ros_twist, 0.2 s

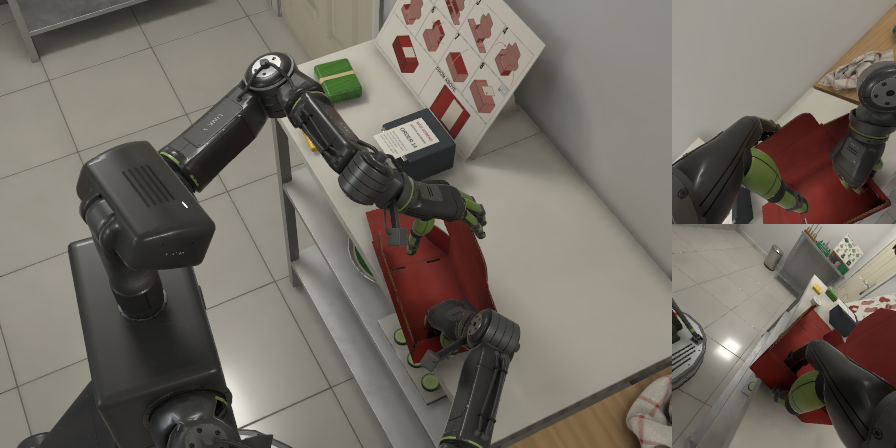R 483 -33 882, 3 1 -100, -14 99 0, 12, tips 17 34 124, 23 61 125, 6 60 124, -10 42 54, -21 39 57. L 506 47 1088, 15 -2 -99, -98 11 -15, 96, tips 15 11 123, 21 -105 124, 4 -106 125, -13 -106 122, -28 -102 103. Base. Camera 89 -696 2244, 18 58 -80, 95 -32 -2

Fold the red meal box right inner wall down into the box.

right_twist: {linear: {x: -0.001, y: 0.002, z: 0.031}, angular: {x: 0.00, y: 0.00, z: 0.00}}
right_gripper: {position: 0.003}
right_thumb: {thumb_x: 0.005, thumb_y: 0.039, thumb_z: -0.016}
right_index: {index_x: -0.003, index_y: -0.018, index_z: -0.007}
right_middle: {middle_x: 0.000, middle_y: -0.017, middle_z: -0.008}
right_ring: {ring_x: 0.000, ring_y: 0.000, ring_z: 0.000}
right_little: {little_x: 0.000, little_y: 0.000, little_z: 0.000}
left_twist: {linear: {x: 0.008, y: 0.002, z: 0.024}, angular: {x: -0.01, y: 0.04, z: 0.00}}
left_gripper: {position: 0.096}
left_thumb: {thumb_x: -0.003, thumb_y: 0.046, thumb_z: -0.022}
left_index: {index_x: 0.002, index_y: -0.063, index_z: -0.042}
left_middle: {middle_x: 0.000, middle_y: -0.067, middle_z: -0.042}
left_ring: {ring_x: -0.001, ring_y: -0.074, ring_z: -0.040}
left_little: {little_x: -0.001, little_y: -0.062, little_z: -0.052}
cmd_vel: {linear: {x: 0.000, y: 0.000}, angular: {z: 0.00}}
